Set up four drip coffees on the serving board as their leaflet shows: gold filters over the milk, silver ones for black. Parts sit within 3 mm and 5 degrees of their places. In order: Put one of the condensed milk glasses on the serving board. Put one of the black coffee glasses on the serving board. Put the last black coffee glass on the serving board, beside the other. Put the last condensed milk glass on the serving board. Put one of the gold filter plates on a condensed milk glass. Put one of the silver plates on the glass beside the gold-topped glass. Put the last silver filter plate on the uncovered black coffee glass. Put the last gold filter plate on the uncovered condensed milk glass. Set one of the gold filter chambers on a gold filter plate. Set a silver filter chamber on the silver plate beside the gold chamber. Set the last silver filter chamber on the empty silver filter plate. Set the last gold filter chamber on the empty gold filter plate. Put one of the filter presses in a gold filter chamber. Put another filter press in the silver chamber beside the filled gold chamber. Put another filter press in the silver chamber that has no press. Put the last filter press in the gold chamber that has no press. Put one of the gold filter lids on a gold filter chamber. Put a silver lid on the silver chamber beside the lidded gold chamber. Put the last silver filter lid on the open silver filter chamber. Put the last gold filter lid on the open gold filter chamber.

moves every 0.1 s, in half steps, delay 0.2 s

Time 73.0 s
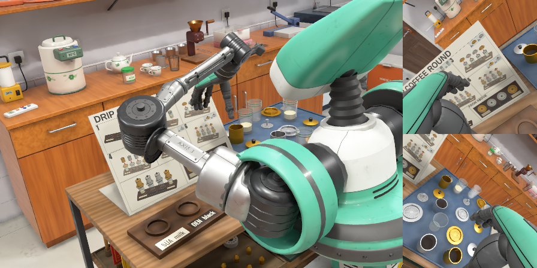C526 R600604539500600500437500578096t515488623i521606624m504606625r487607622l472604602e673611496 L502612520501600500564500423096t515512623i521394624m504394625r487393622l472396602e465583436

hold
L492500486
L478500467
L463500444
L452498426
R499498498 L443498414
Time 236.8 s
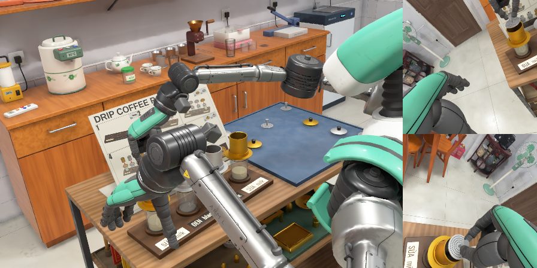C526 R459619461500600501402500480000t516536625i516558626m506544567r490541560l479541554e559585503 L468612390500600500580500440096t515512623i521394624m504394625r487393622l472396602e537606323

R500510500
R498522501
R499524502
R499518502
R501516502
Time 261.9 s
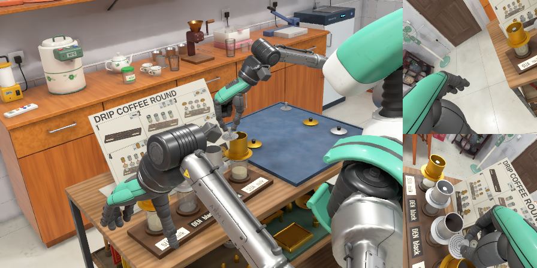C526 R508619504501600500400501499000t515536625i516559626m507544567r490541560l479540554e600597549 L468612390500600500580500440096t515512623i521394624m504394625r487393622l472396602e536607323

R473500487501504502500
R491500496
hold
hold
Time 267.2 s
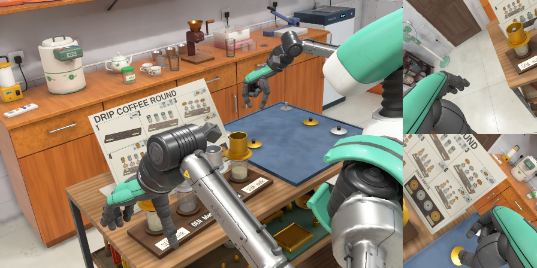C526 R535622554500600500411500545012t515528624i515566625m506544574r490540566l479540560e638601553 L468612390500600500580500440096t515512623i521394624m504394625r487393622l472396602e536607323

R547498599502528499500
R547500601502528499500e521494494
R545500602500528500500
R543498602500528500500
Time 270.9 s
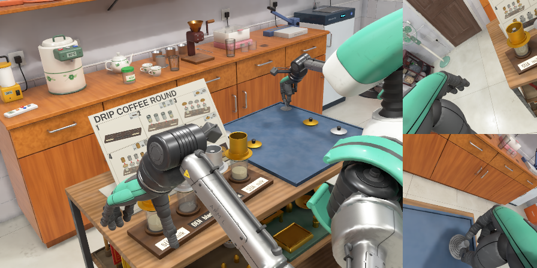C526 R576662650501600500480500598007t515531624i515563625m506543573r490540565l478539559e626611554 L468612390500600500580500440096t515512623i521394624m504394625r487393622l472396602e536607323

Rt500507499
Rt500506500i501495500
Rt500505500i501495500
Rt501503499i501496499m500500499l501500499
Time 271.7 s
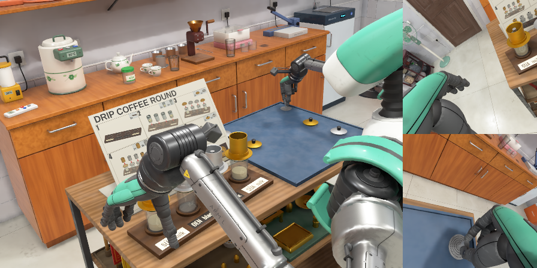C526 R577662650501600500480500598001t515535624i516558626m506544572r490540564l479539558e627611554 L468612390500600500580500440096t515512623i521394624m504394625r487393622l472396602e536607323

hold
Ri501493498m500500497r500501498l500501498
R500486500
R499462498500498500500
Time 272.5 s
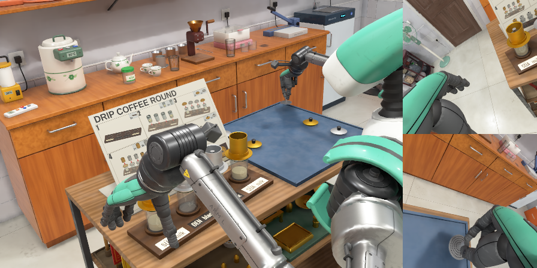C526 R576652650501600500476500597000t515536625i516558626m506544567r490541560l479540554e628609554 L468612390500600500580500440096t515512623i521394624m504394625r487393622l472396602e536607323

R481402453500474500500
R474414439498470501500
R466428424498468501500
R461444411498468501500
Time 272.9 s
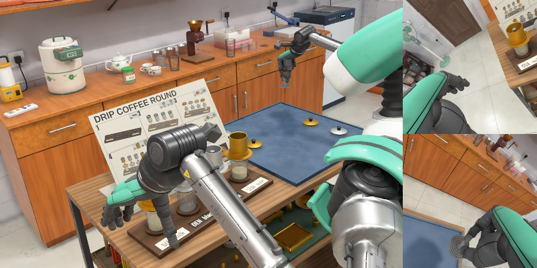C526 R573632642501600501460499592000t515536625i516558626m506544567r490541560l479540554e633602554 L468612390500600500580500440096t515512623i521394624m504394625r487393622l472396602e536606323

R458460402498466501500
R455474398498464501500
R455488398498462501500t502507498
R454494397498462501500e522498496
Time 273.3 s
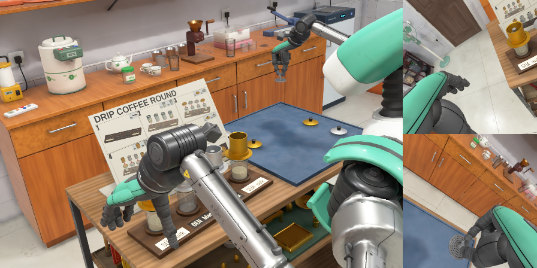C526 R565621624500600501440499580000t515536625i516558626m506544567r490541560l479540554e641601553 L468612390500600500580500440096t515512623i521394624m504394625r487393622l472396602e536606323

R454498397498462501500e519496495
R455500398498460501500
R455502398498460499500
R455502398498462499500
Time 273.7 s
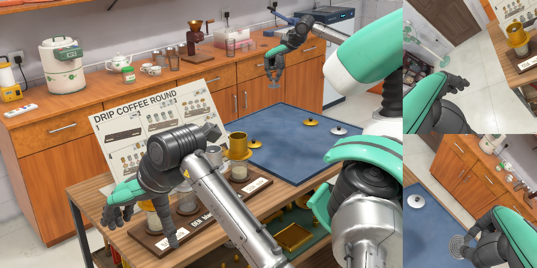C526 R555619603500600502420499560000t516536625i516558626m506544567r490541560l479540554e646601552 L468611390500600500580500440096t515512623i521394624m504394625r487393622l472396602e536606323

R453500399496462501500
R453502399496462501500
R454500397498462501500
R454500395498462501500e473496506
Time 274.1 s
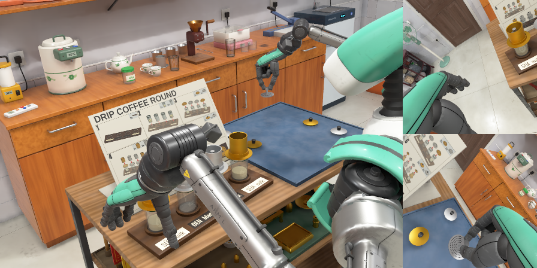C526 R546619581500600501407500536000t516536625i516558626m506544567r490541560l479540554e646601552 L468612390500600500580500440096t515512623i521394624m504394625r487393622l472396602e537606323

R454500397498462501500e471494506
R454498397498464501500
R454500397500466500500
R452498397500468500500
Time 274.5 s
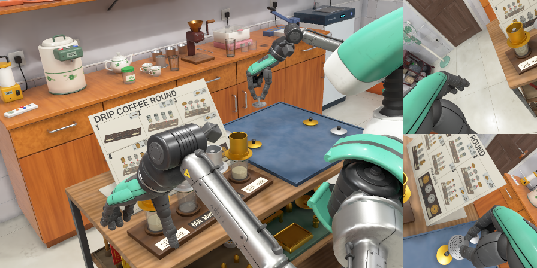C526 R536619560500600501400500509000t516536625i516558626m506544567r490541560l479540554e641601553 L468612390500600500580500440096t515512623i521394624m504394625r487393622l472396602e537606323

R454500397498470501500
R454498397498472501500e440498502
R455498400498476501500t500507499e442492500
R459500408500480500500
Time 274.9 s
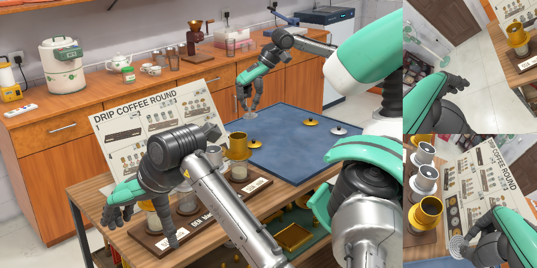C526 R527619538500600501401500486000t516536625i516558626m506544567r490541560l479540554e630601554 L468612390500600500580500440096t515512623i521394624m504394625r487393622l472396602e536606323

R465500420500484500500
R474498437498488501500
R483498461
R493498483
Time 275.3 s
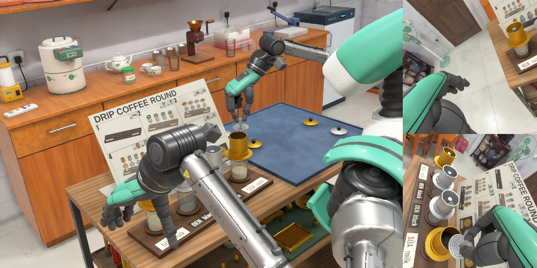C526 R518619520500600501404500473000t516536625i516558626m506544567r490541560l479540554e618600554 L468612390500600500580500440096t515512623i521394624m504394625r487393622l472396602e536607323

hold
R500500500501498502500
hold
R500500500500500500500
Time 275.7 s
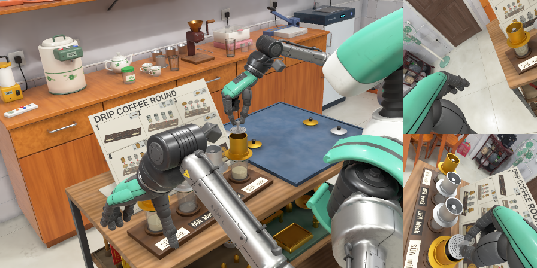C526 R517619516500600500404500471000t516536625i516558626m506544567r490541560l479540554e614600553 L468612390500600500580500440096t515512623i521394624m504394625r487393622l472396602e536607323

R501506502
R501516504
R501524504
R501520502
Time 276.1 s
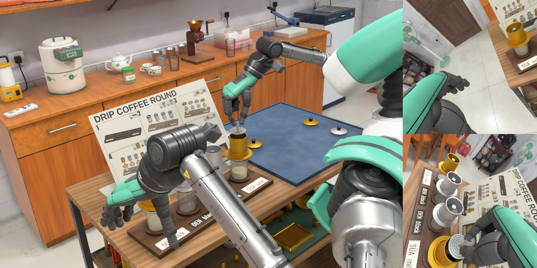C526 R517620516499600500404499471000t516536625i516558626m506544567r490541560l479540554e614600553 L468612390500600500580500440096t515512623i521394624m504394625r487393622l472396602e536607323

R500516500
R500518500
R500520500t499507498i501492498
R500522500
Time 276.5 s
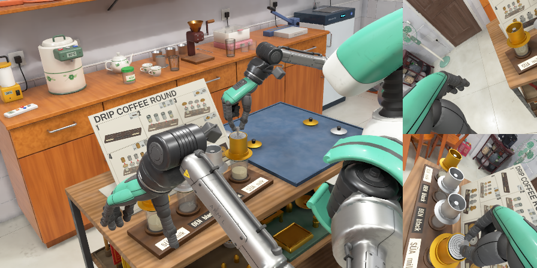C526 R517624517499600500404499471000t516536625i516558626m506544567r490541560l479540554e615602554 L468612390500600500580500440096t515512623i521394624m504394625r487393622l472396602e536607323

R500522500
R500520500
R500516500
R500510500
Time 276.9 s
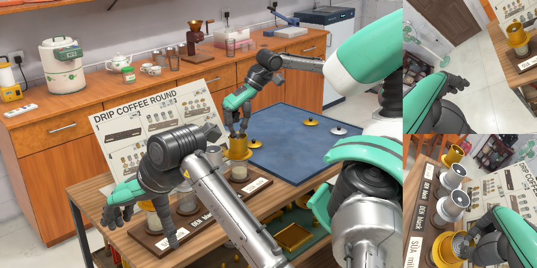C526 R517629517499600500404499471000t515536625i516558626m506544567r490541560l479540554e616604554 L468612390500600500580500440096t515512623i521394624m504394625r487393622l472396602e536607323

R500506500t500503499i500496499
Rt501500500i500499500
Rt500499500i500501500
Rt500499500i500502500
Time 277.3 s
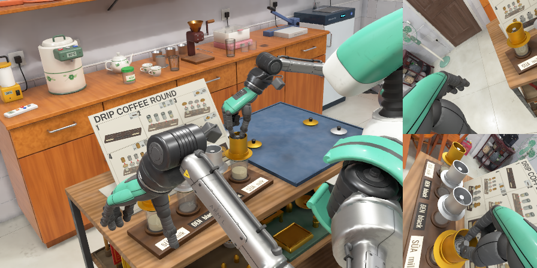C526 R516631517499600500404499471001t515535625i516559626m506544567r490541560l479540554e616605554 L468612390500600500580500440096t515512623i521394624m504394625r487393622l472396602e536607323

Rt500498500i500502500
Rt500497500i500503500
Rt500497499i500502499m500500502r500500502l500500502
Rt500499499
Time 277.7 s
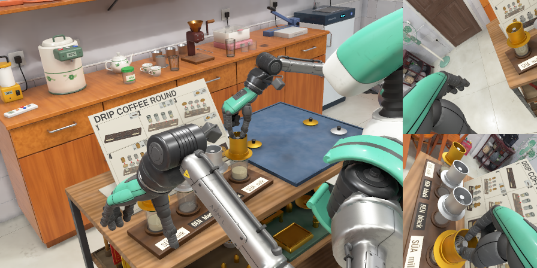C526 R516631517499600500404499471004t515533625i516561627m506544567r490541560l479540554e616605554 L468612390500600500580500440096t515512623i521394624m504394625r487393622l472396602e536607323

Ri499501499m500500502r500500503l500500503
Ri499501500m500500502
Rt499499500m500500502r500500502
Rm500500502r500500502l500499501
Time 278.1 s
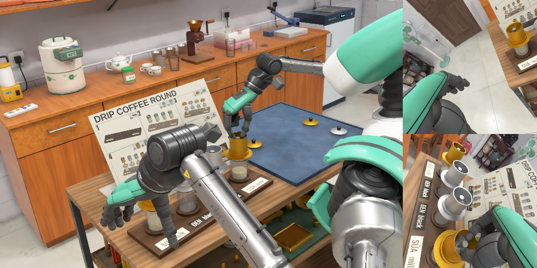C526 R516631517499600500404499471004t515533624i516561625m506544570r490541563l479540557e616605554 L468612390500600500580500440096t515512623i521394624m504394625r487393622l472396602e536607323

Rm500500502
Rm500500502r500499501l500499501
Rm500500502
R500486500l501500501e500488500
R500464500
R500446500
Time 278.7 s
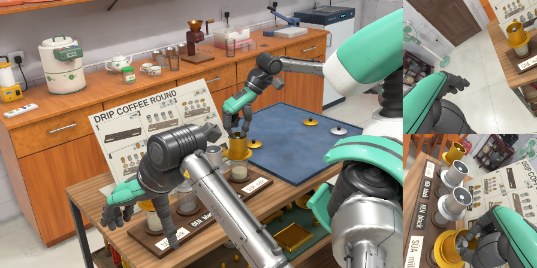C526 R516631517499600500404499471004t515533624i515561625m507543573r491540566l478539559e616605554 L468612390500600500580500440096t515512623i521394624m504394625r487393622l472396602e536607323

R501442498
R499454498502500499500
R500478500
hold
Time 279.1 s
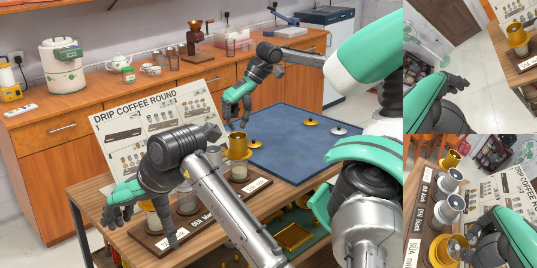C526 R517622517499600500404499471005t515532624i515562625m507543574r491540566l479539559e615601553 L468612390500600500580500440096t515512623i521394624m504394625r487393622l472396602e536607323

hold
Rt500499500i500502500m500500501
Rt500490502i500513502m499501510
Rt500474502i503528502m498514535
Rt500464500i505534500m497543547
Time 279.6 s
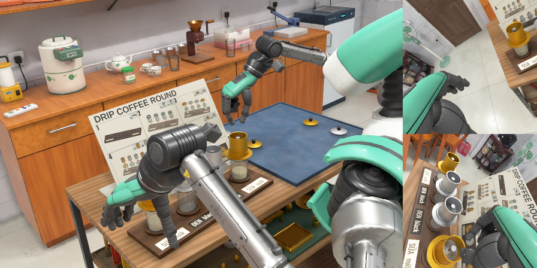C526 R516619517500600501404500471006t515532624i515562625m507543574r491540566l479539559e614600553 L468612390500600500580500440096t515512623i521394624m504394625r487393622l472396602e536607323

Rt501467496i505527497m499557536
Rt501480496i506516496m502542514
Ri504508498m503524501
hold
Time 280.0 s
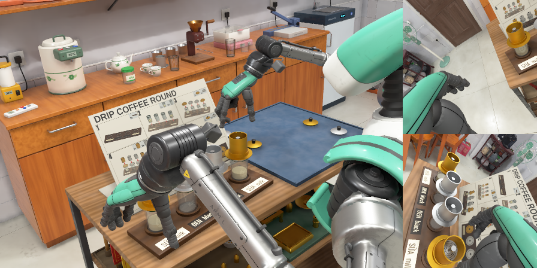C526 R516619517500600501404500471080t515496625i520598626m504583624r491540566l479539559e614600553 L468612390500600500580500440096t515512623i521394624m504394625r487393622l472396602e536607323

hold
Rm500501500
hold
R503496512t500511501i500494501m500494500
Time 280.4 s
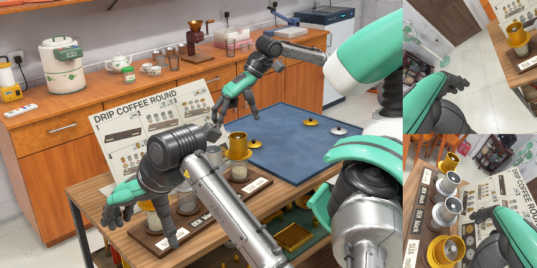C526 R516619517500600501404500471096t515488623i524606624m507606625r491540566l479539559e614600553 L468612390500600500580500440096t515512623i521394624m504394625r487393622l472396602e536607323

R510492535t500517501i500489501m500488500
R519490561t499516501i500488501m500488500
R527492582t499513500i500488500m500488500
R531494595t500514500i500488500m500488500e543500505
R533498603t500513500i500489500m500488500e540500503
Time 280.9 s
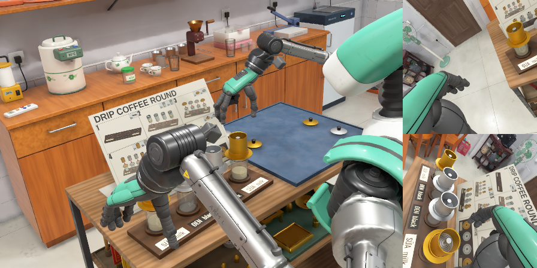C526 R518618523500600501404500471077t515503624i524595625m507595625r491540566l479539559e617600554 L468612390500600500580500440096t515512623i521394624m504394625r487393622l472396602e536607323

R532502607t500511500i500489500m500488500e538504502
R532512607t500509500i500488500m500488500
R533528601t500508500i500488500m500488500
R530548593t501500500i500499500m500499500
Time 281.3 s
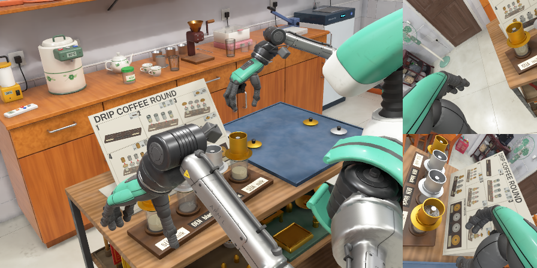C526 R525618544499600501404500471046t515519624i524580626m507580625r491540566l479539559e626601554 L468612390500600500580500440096t515512623i521394624m504394625r487393622l472396602e536607323

R525570580t501504499i500498499m500498499r500501498l500500498
R517588562t500502500i500496500m500496500r500500501l500499500
R514596544t500502500i500496500m500497500r499500500l500499500
R510596526t500502500i500497500m500498500r499500498l500500499e516520498
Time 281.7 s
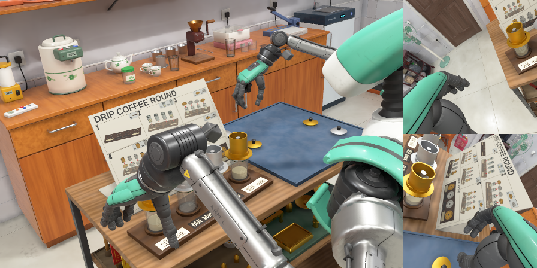C526 R531627564499600500404499471033t515524624i524572625m507572625r491540565l479539559e631605554 L468612390500600500580500440096t515512623i521394624m504394625r487393622l472396602e536607323

R506586515t500499500i500499500r500500501l500501501e513518496
R502570506t500503499i500497499m500498499r500501500l500501500e506514498
R501546502t499500500i500499500m500499500r500500502l500500501
R500522500t500502500i500499500r499500500
